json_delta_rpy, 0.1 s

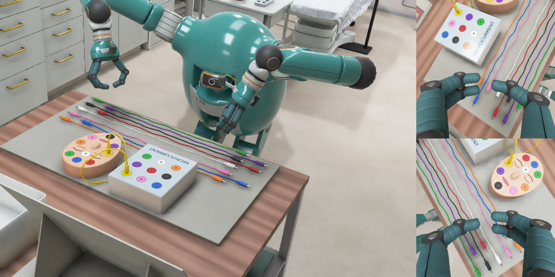R 511 -174 157, 25 37 -90, 88 -48 4, 17, tips 0 -18 129, 12 17 131, -12 17 131. L 528 215 167, 32 -35 -88, -89 -44 -15, 17, tips 0 17 130, 12 -16 131, -12 -17 131. Base. Camera 1681 721 912, -77 -36 -53, -47 88 9

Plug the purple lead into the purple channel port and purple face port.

{"right": {"position": {"x": -13.5, "y": -8.1, "z": -9.7}, "rotation": {"roll": -3.4, "pitch": 2.0, "yaw": 1.5}}, "left": {"position": {"x": -16.5, "y": 12.5, "z": -12.8}, "rotation": {"roll": 3.9, "pitch": 1.7, "yaw": -1.1}, "grip": 0.14}}
